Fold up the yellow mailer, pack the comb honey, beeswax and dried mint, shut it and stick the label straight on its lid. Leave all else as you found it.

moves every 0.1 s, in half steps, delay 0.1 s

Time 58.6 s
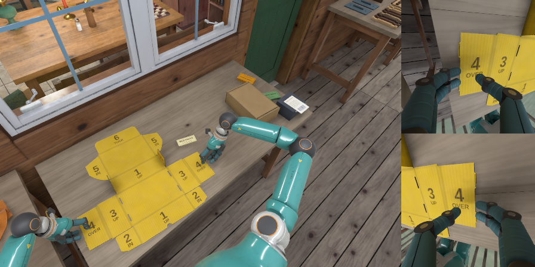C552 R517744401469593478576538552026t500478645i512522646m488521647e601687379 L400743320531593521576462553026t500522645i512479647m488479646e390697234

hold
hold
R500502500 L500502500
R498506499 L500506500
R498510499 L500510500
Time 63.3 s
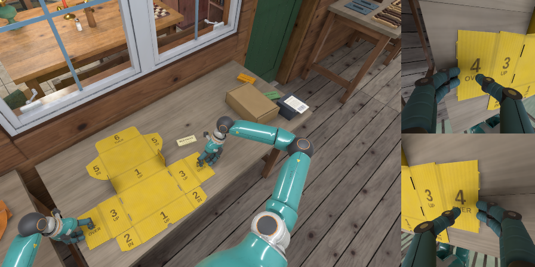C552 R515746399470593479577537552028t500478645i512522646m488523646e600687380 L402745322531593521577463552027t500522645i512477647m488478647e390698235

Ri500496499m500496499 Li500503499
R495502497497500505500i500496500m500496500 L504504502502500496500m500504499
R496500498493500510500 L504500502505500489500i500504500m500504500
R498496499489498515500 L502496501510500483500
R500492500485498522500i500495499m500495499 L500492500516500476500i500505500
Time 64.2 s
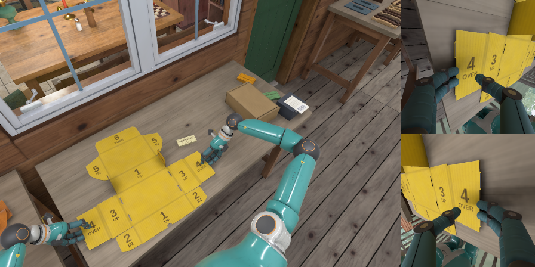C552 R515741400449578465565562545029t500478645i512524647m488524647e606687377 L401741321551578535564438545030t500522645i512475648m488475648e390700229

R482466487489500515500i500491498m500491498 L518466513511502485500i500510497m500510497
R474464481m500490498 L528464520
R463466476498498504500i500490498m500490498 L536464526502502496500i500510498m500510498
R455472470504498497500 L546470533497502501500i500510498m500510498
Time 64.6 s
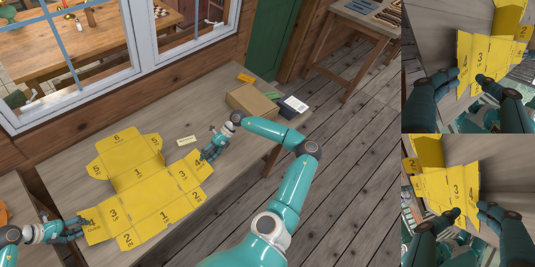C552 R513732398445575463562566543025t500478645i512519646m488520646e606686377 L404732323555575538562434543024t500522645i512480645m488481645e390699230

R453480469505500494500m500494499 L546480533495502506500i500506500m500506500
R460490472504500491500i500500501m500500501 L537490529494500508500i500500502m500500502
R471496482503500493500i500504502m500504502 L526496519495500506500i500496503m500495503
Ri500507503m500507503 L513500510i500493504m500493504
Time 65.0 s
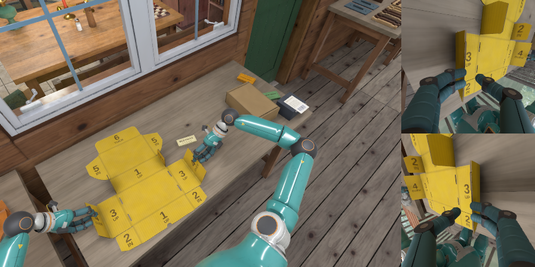C552 R505728393450579466565561545016t500478645i512511643m488511643e601686379 L411727328550579535565439545016t500522645i512489644m488489644e390697235

Ri500509504m500509504 Li500491504m500491504
R498506499i500511504m500510504 Li500490504m500489504
Ri500512504m500511504 Li500489503m500488503
R498508499t500503500i500506503m500506503 L502508501497500501500t500497500i500494502m500494502
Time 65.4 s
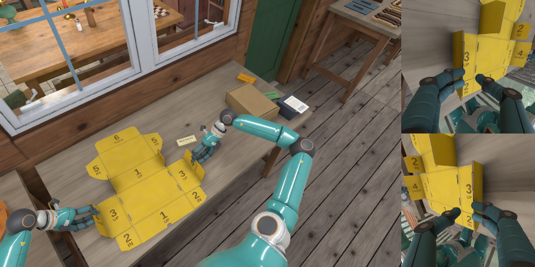C552 R505727393450579466565561545020t500478645i512515645m488515645e601686379 L411727328550579535565439545019t500522645i512485645m488485645e390697236

R508500497502500496500t500504499i500501501m500501501 L500500491496500503500t500497499i500499501m500499501
R517494488504500491500t500509497i500495499m500495499 L505494480495502506500t500492497i500504499m500504499
R524494458509500486500t500514495i500490497m500489497 L530494463490502513500t500488495i500509497m500509497
R527500429513500482500t500499501i500502501m500502501 L559498450487500518500t500490496e503468470
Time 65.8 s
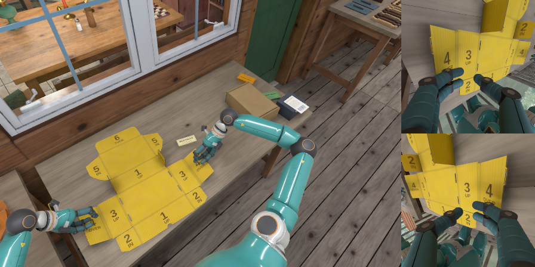C552 R508726389455583469569555547009t500486643i512512645m488512645e604684377 L414726324546584531569445547010t500515643i512487645m488487645e390695233

R528508412516500479500 L575506444485500522500t500504503i500495502m500495502e506468472
R525518410515500478500 L577516448485500522500e504478482
R515540425509498485500 L566540458489500515500e501496487
R508556444506498492500 L551556471495500506500e501506489
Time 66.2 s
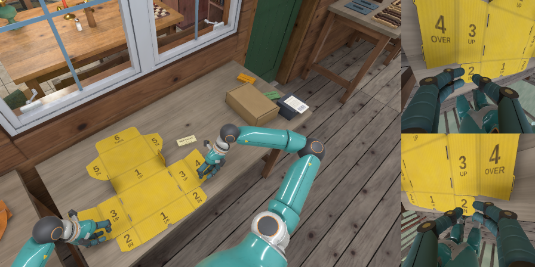C552 R513731371467592478575539552018t500482645i512517647m488517647e607681375 L429731313532592522576461552017t500518645i512483646m488484646e391690229

R504562464502500496500i500501500 L533562487497500501500e499514497
R498556481 L518556495
R496542494 L508542502
R497528496 L504528502
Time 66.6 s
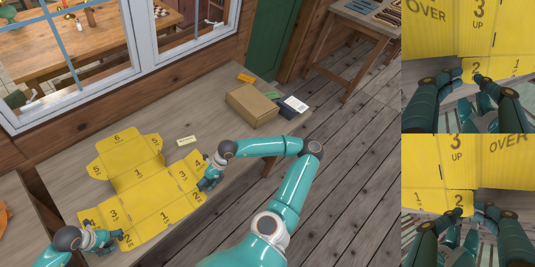C552 R513743366469593479576538553019t500481645i512518647m488517647e606683376 L434742311532592521576462553019t500518646i512482647m488483647e390693228

R499514497 L502514501
hold
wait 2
R499504502 L500504500
R499508502 L500508500
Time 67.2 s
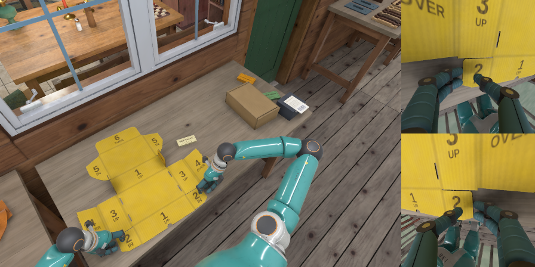C552 R513745365469593479576538553019t500481645i512518647m488517647e606684376 L434744311532592521576462553019t500518646i512482647m488483647e390694228

R500510500 L500512500
R500512500 L502512501
R498512499 L502512501
R500498500 L500498500
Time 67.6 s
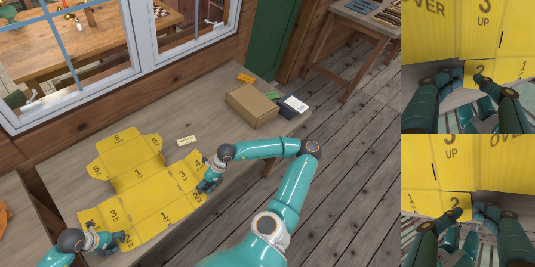C552 R513747365469593479576538553018t500481645i512517646m488516646e606685376 L434746311532592522576462552018t500518646i512483646m488483646e390695228

Ri500502501m500502501
hold
hold
hold
hold
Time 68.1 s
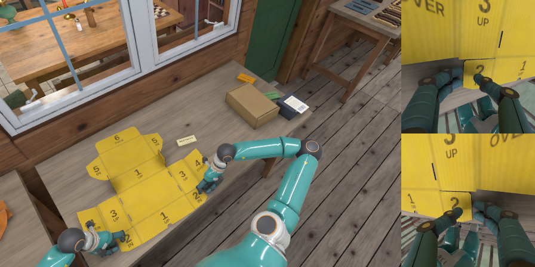C552 R513746365469593479576538553019t500481645i512518647m488518647e606684376 L434746311532592521576462553019t500518646i512482647m488483647e390695228

R498502499 L500502500
R498506499 L500506500499500502500
R500500500 L500500500500500500500
hold
hold
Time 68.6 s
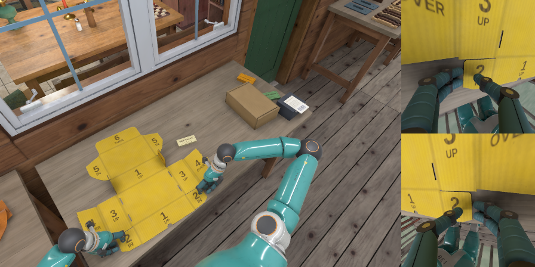C552 R513746365469593479576538553019t500481645i512518647m488518647e606685376 L434746311532592521576462553019t500518646i512482647m488483647e390695228

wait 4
R500504500 L500504500499500502500
R501508498 L498508499
R500500500 L500500500500500500500
hold
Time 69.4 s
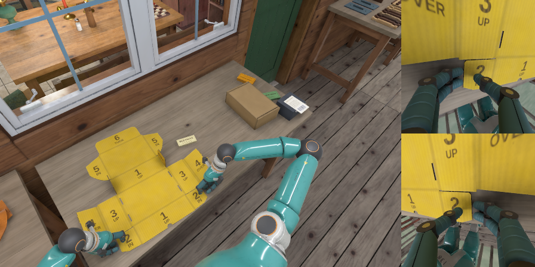C552 R513747365468593479576538553018t500481645i512517646m488517646e606685376 L434746311531593521576462553018t500518646i512483646m488484646e390695228

hold
hold
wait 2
R499500497 L502500501
R497498496499500497500
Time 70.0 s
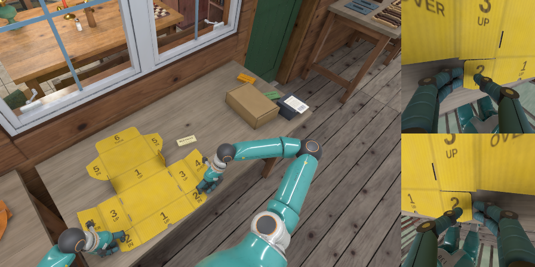C552 R513746365469593479576538553019t500481645i512518647m488517647e606685376 L434746311531593521576462553019t500518646i512483647m488483647e390695228

L501500503
hold
hold
hold
R496500498 L502500501
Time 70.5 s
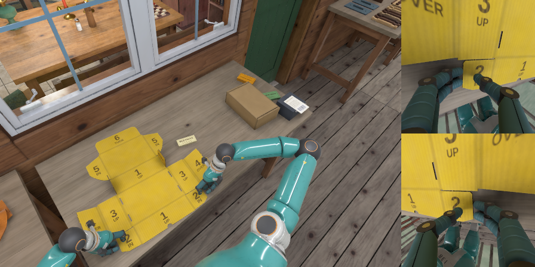C552 R513746365470593479577537553019t500481645i512518647m488518647e605685377 L434746311531593521576462553019t500518646i512483647m488483647e390695229

R494500495 L507500503
R492500494 L508500506
R490500493 L510500507
R490500493 L510500507500502500500
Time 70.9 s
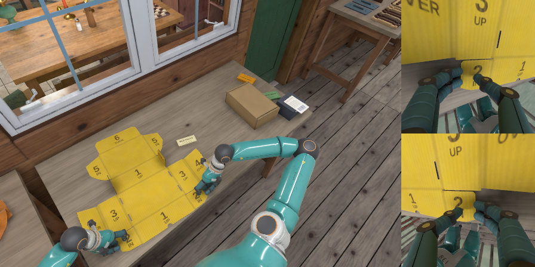C552 R511746364470593479577537553020t500481645i512519647m488519647e603686378 L435746312531593521576462553020t500518646i512482647m488481647e390696230

R502500501i500499500 L498500499500500500500
Rm500497499 L496502498
hold
hold
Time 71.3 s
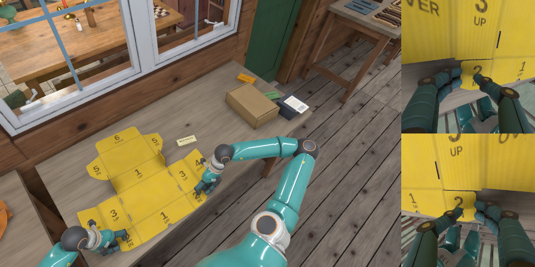C552 R511746364470593479577537553020t500481645i512518647m488518646e604686378 L435746312531593521576463553020t500518646i512482647m488482647e390696230

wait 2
R496502500 L504500502500502500500
R492502498501500503500 L507500503i500501500
hold
Ri500498499m500499500 Li500503499m500503499
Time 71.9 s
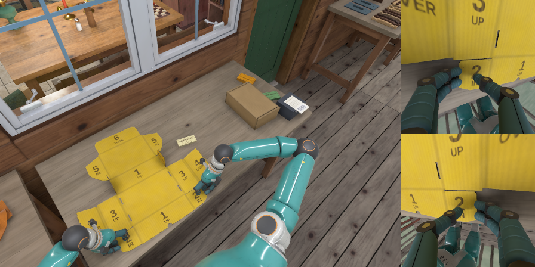C552 R511746364469593479576537553021t500481645i512520647m488519647e604686378 L436746312531593521577463552021t500518646i512480647m488480647e390696231

Ri500497499m500498500
Li500504499
L504502502501500498500i500504499m500504499
R499500497495500506500i500497499m500497500 L502500501503500493500i500504499
R499498497490500513500i500496499 L501498498509500486500i500505499
R501492498484500521500m500496500 L499490497516500479500
